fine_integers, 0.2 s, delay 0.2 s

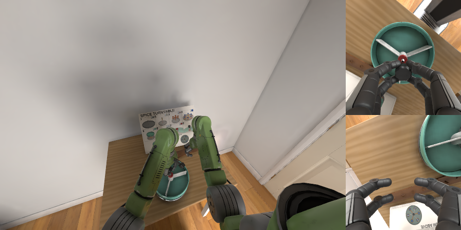R 500 -240 118, 0 0 -100, 17 99 0, 42, tips 19 -29 130, 18 29 131, -18 29 131, -18 -29 131. L 426 -60 141, -1 0 -100, -64 77 0, 10, tips 19 12 145, 18 -13 146, -18 -14 145, -18 14 145. Base. Camera 118 -19 751, 77 -16 -61, -20 -98 0
49966,-24043,11846,2641,31302,16,4217,1852,-2941,13038,1842,2876,13051,-1842,2915,13067,-1842,-2872,13062,42620,-6031,14079,10697,-29467,15,990,1914,1243,14519,1842,-1347,14553,-1842,-1400,14536,-1842,1418,14523,0,0,0

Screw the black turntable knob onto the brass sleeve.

49950,-24055,11852,2640,31301,4,4238,1851,-2935,13039,1842,2859,13076,-1842,2923,13058,-1842,-2825,13053,42303,-6488,13543,13570,-28337,-11,0,1816,491,14196,1942,106,13952,-1742,-44,13980,-1742,-31,13922,1,-3,0
